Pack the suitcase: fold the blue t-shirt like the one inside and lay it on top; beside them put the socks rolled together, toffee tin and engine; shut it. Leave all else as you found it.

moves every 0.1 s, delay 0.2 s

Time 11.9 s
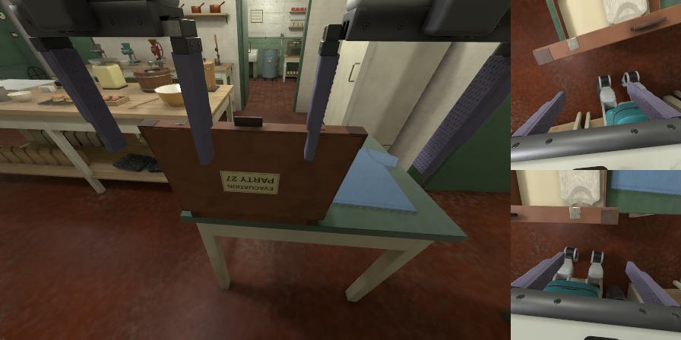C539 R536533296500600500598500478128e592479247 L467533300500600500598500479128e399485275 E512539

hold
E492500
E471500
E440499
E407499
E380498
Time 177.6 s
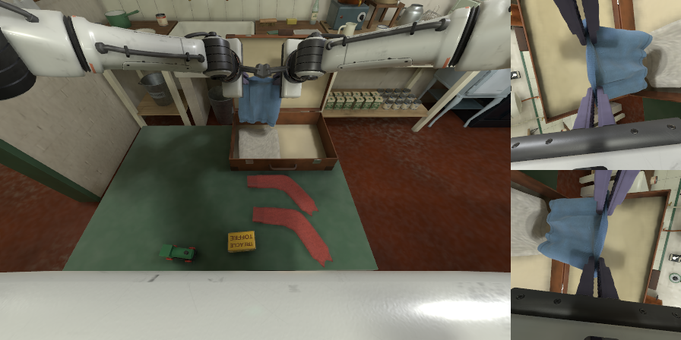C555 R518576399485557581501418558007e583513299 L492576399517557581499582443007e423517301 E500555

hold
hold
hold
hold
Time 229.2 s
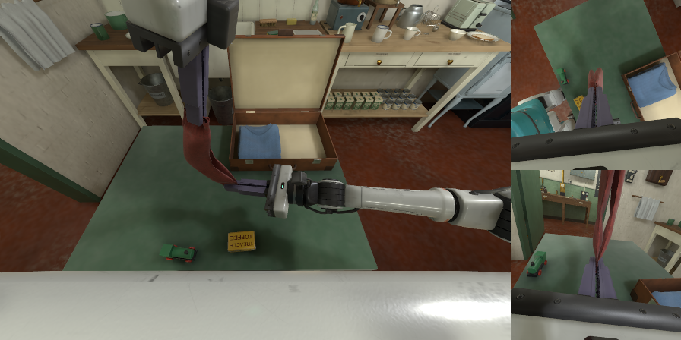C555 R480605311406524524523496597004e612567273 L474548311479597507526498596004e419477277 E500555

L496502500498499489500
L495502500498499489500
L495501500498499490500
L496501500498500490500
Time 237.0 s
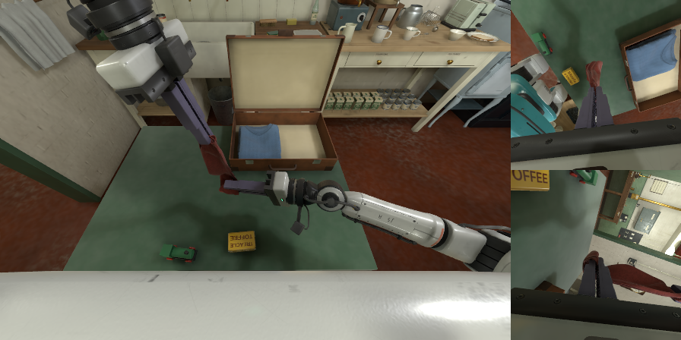C555 R480605311406524524478403509004e609584259 L476563313524597498523496597004e394496278 E500555

R500500501467509508500 L501504500e501498499
R500500500467509508500 L501504499
R500500500466509508500 L501504499
R500501500466508508500e499503498 L501504500
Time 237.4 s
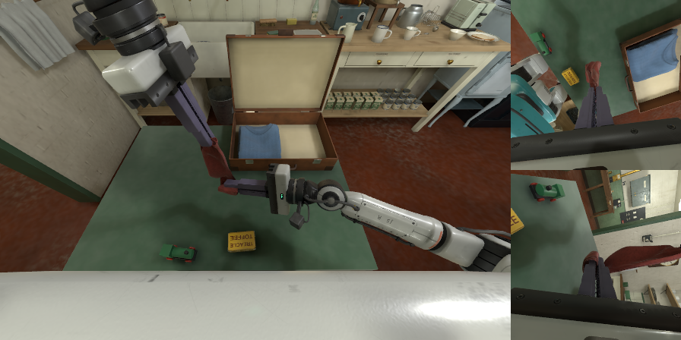C555 R480605311406524524494418557004e609586258 L476565313524597498523496597004e394495278 E500555

R500501500466508508500 L501504500
R501501500466509508500 L501504500
R500501500467509508500 L501504500
R500501500467509508500 L501504500
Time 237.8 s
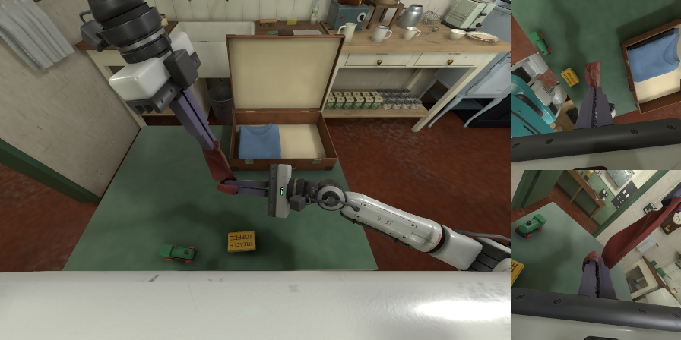C555 R480604311406524523509452587004e608587256 L476567313524597498523497597004e394496278 E500555

R500501500466509508500e498503497 L501504500
R500501500468508508500 L501504500
R501501500480505505500
L500500500
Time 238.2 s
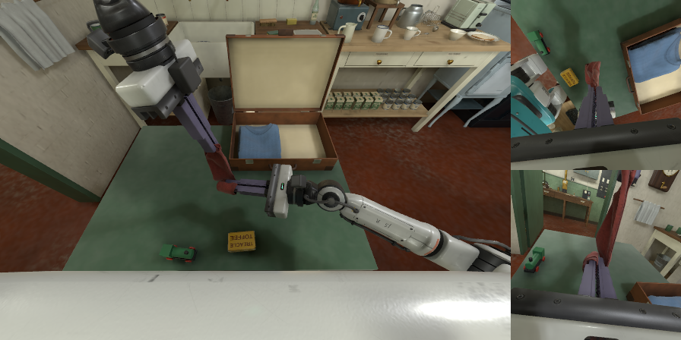C555 R480604311406524524526507596004e607589255 L477569313524597498523496597004e395497279 E500555

R500501500
hold
hold
Re505490509
Re510481518
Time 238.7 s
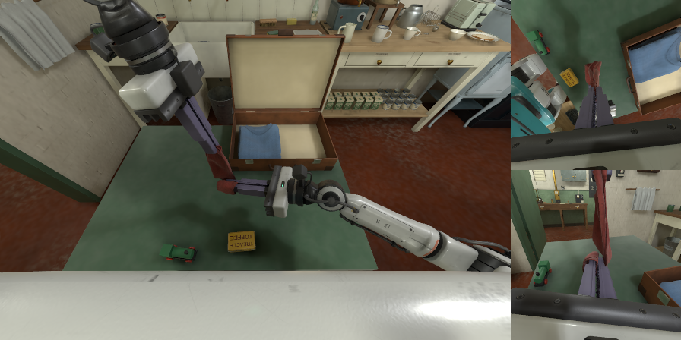C555 R480604311406524524527513595004e607589254 L477570313524597498523496597004e395497279 E500555

Re510478520
Re508479520
Re507478520
Re505478519
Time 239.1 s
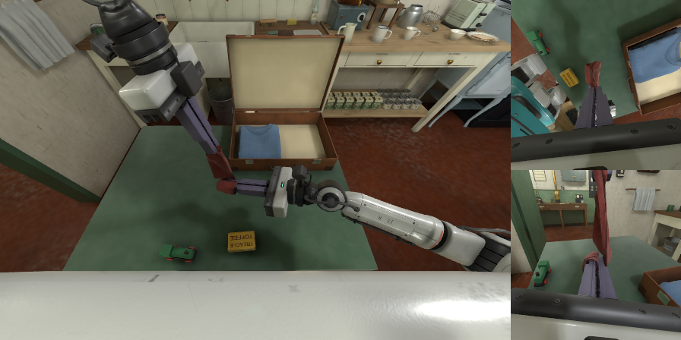C555 R480605311406524524528513595004e610581262 L477570313524597498523496597004e395497279 E500555

Re504478518
Re502479518
R500501499497500500500e501478519 L501500500
R500501500486503503500e500479517 L506500499
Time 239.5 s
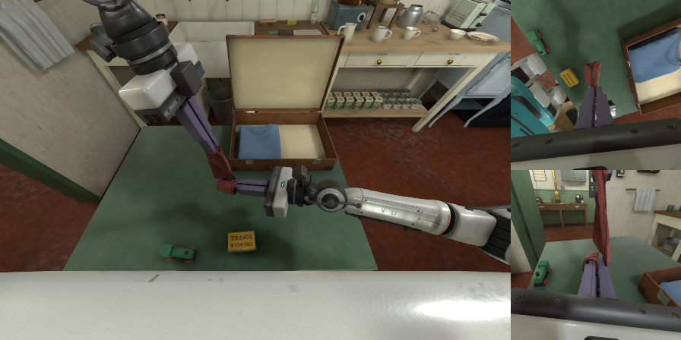C555 R480604311406524524528513595004e612571270 L477570313524597498523496597004e395497279 E500555

R501501500476506506500 L510501498501500499500
R500501500472507507500 L508503499
R500501499471507507500 L503504499
R500501500470507507500 L501504500
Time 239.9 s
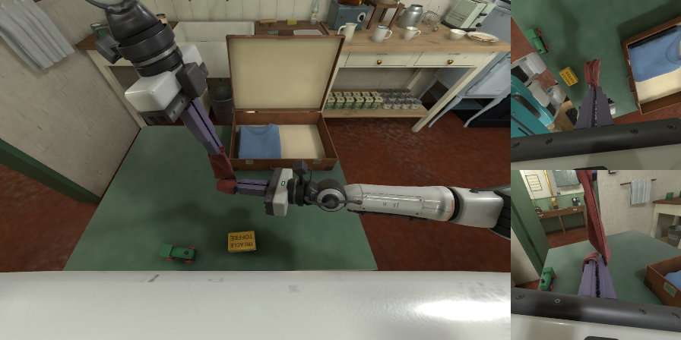C555 R480605311406524524531537588004e612567273 L480570312525597499523496597004e396497280 E500555

R500501500471507507500 L501504500
R500501499471508507500 L501503500
R500501499470508507500 L501503500
R500501500470507507500 L501504500500500500500
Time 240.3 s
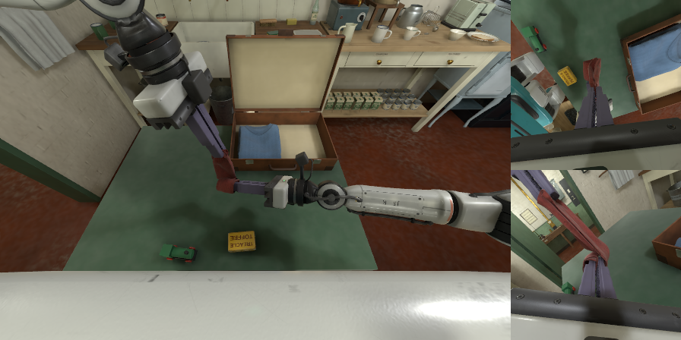C555 R480605311406524524533573560004e612567273 L481573312525597499523495597004e397497281 E500555

R500501500471507507500 L501504500
R500501500471507507500 L501503500
R500501500471507507500 L501503500
R500501500471508507500 L502504500
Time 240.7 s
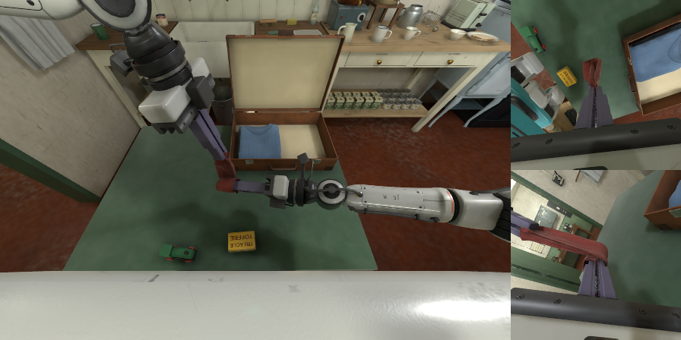C555 R480605311406524524529594518004e612567273 L481575312524597499523496597004e397498282 E500555

R500501500470508507500 L502504500
R500501500470507507500 L501504500
R500501500471507507500 L501504500
R500501500471508507500 L501504500
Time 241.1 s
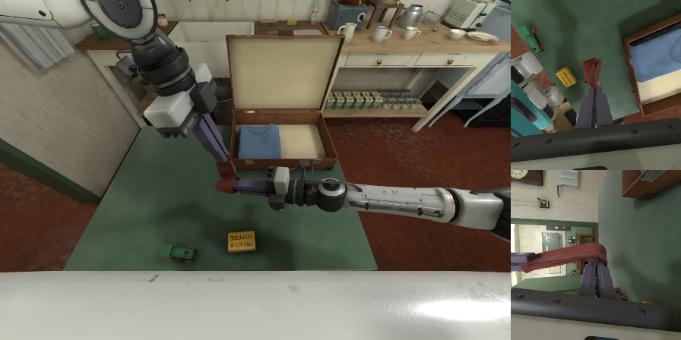C555 R480605311406524524518595473004e612567274 L482577312525597499523495597004e398499283 E500555

R500501500473507507500 L501504499
R500501500484504504500
hold
R500501500499501500500
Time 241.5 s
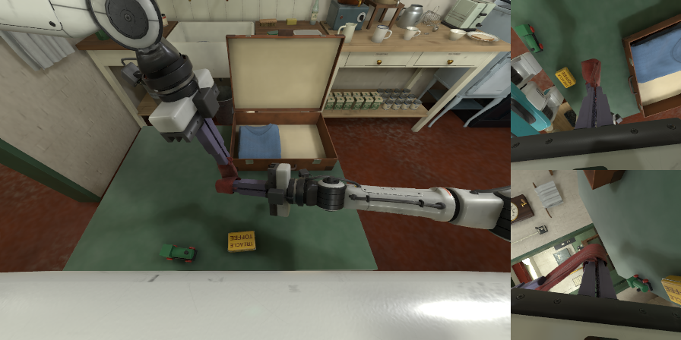C555 R480604311406524523505578438004e612567274 L482579312525597499523495597004e398499284 E500555

hold
hold
L498501497
L496503493
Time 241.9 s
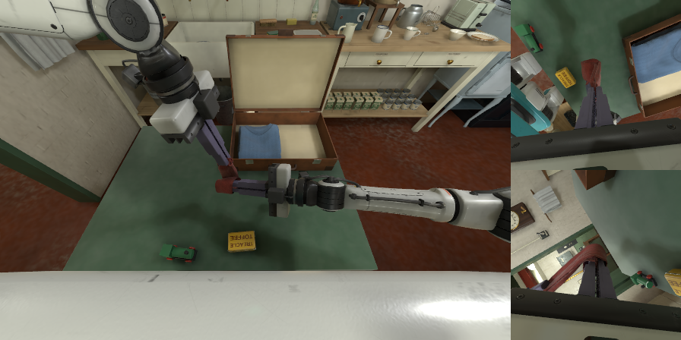C555 R480604311406524524504577437004e612567273 L482579312525597499523495597004e398499283 E500555

L494505488
L493506485499500500500
L493508485
L494510485
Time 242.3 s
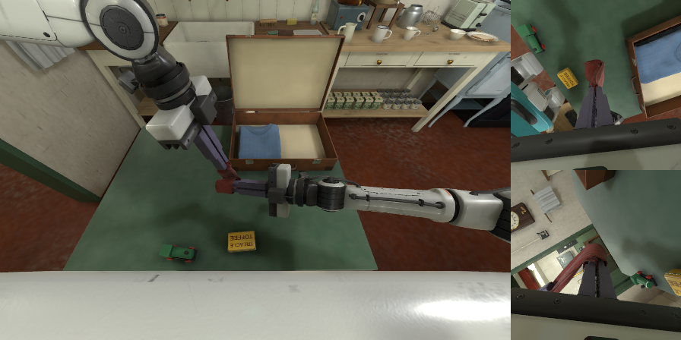C555 R480605311406524524504577437004e612567273 L480581308525597499523495597004e395500282 E500555

L495511486
L495511488
L496512489
L496513490
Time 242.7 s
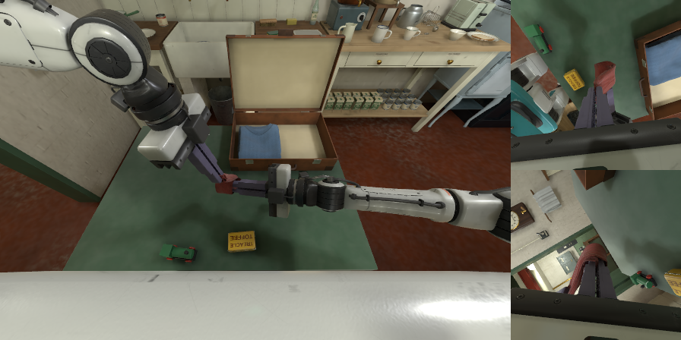C555 R480605311406524524504577437004e612567273 L478586302525597498523496597004e392502280 E500555

L497513492
L497514493
L498514494e501501502
L499514495
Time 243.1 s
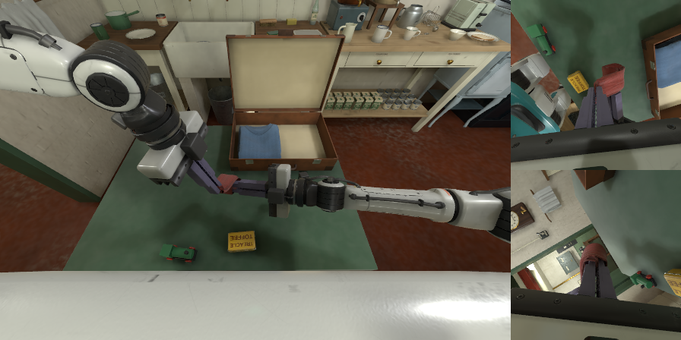C555 R480605310406524524504577437004e612567273 L477591299525597498523496597004e391504280 E500555

L501513496
R501500502 L502513497
L502512498
L502512499
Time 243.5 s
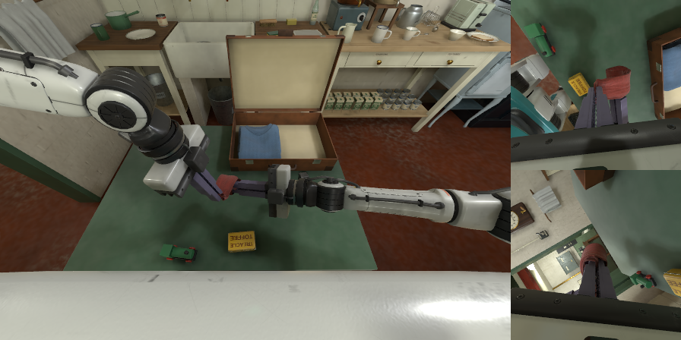C555 R480605310406524523504577437004e612568273 L477597297525597499523495597004e392505282 E500555

L502512500
L502511500
L501508500
hold
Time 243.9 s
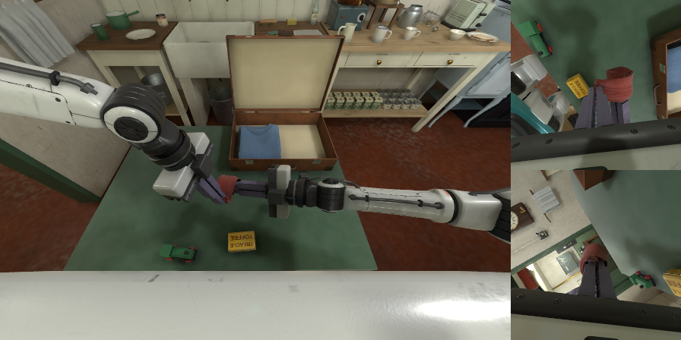C555 R480606310406525523504577437004e612568273 L478602298525597499523495597004e394507284 E500555

hold
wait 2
L499504498
L499506499499501502510
L500506499498501502506
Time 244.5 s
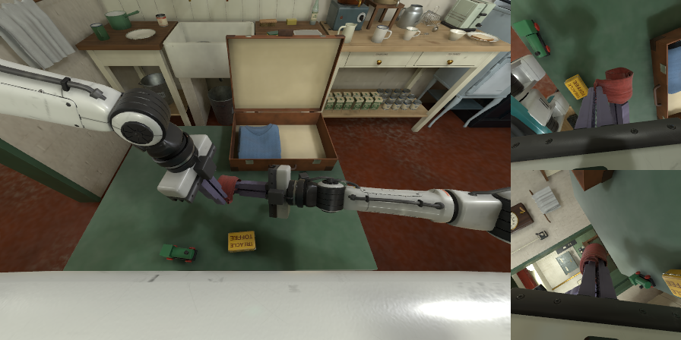C555 R480606310406525524504577437004e612568273 L479603298525597499523495597004e394507285 E500555

L500504499498500501516
L499503497499500501500
L499501498500500501513
L499499499
